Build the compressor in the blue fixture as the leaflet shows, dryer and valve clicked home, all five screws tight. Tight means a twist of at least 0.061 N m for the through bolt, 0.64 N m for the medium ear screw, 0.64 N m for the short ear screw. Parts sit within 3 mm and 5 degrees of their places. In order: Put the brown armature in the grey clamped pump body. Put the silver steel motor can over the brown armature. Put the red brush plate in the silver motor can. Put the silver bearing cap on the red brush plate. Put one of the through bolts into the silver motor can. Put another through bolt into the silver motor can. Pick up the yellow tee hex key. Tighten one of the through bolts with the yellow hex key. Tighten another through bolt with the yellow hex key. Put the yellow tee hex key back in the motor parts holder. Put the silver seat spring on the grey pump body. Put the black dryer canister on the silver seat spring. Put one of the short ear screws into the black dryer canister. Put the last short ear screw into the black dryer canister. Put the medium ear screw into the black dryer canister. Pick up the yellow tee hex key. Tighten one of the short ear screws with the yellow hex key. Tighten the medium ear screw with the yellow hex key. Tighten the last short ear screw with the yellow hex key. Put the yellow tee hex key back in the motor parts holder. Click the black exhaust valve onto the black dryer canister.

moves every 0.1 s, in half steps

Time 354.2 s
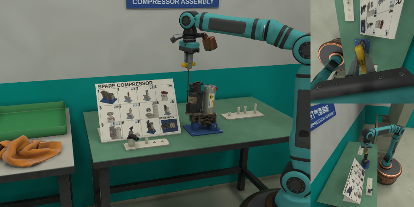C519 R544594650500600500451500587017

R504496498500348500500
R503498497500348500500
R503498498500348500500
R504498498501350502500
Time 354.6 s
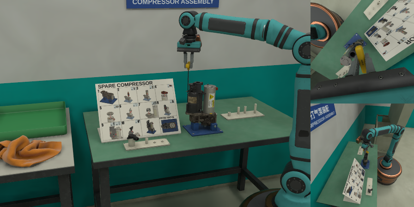C519 R544594650501600500403501524017

R504496499500350502500
R504496498500350502500
R504496499500348500500
R503498499500348500500
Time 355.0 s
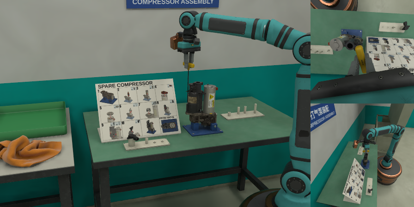C519 R545594650500600500421501439017

R503498499500348500500
R504498498500348500500
R504496499498348501500
R504496500498348501500
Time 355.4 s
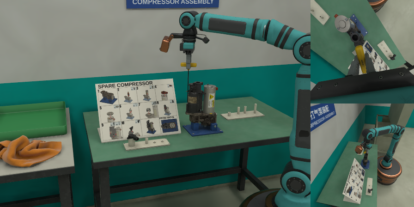C519 R545594650501600501480501402017

R504496501498348500500
R504498500500348500500
R504498499500348500500
R503496499500350500500
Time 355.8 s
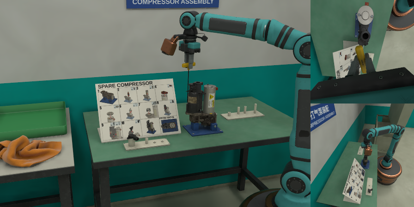C519 R545594650500600501566500424017

R503496500500350500500
R503496500499350499500
R503498501499348498500
R502500499499362498500
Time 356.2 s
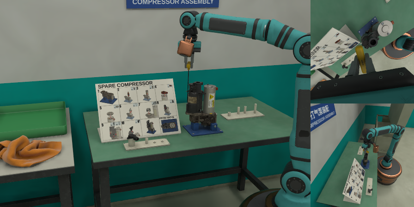C519 R545594650500600500600500495017

R502500500500402500500
R502498498500446500500
R504498499500478500500
hold
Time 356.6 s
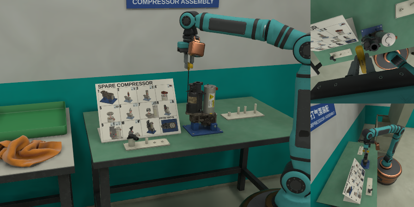C519 R545594650500600500596500527017

hold
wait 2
R501498498
R501504498
R500508500
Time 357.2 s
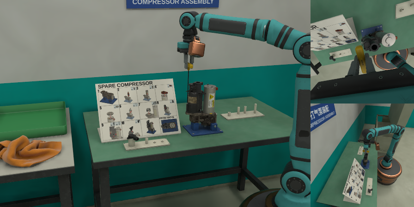C519 R545595650500600500596500528017

R502508501
hold
hold
R504500499500544500500
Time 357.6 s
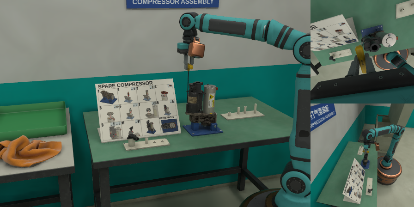C519 R545596650500600500596500527017

R504500499500588500500
R504500499500628500500
R504500498500644500500
R504500498500650500500
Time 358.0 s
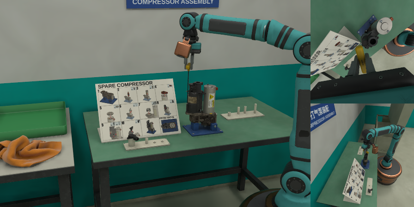C519 R545596650500600500594500466017

R503500497500652500500
R504500498500652500500
R503500498500652500500
R503500497500652500500
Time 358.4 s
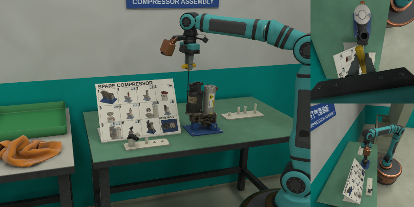C519 R545596650500600500540500409017

R504500498501652498500
R503500499501652498500
R502500498500652498500
R502500500500652498500
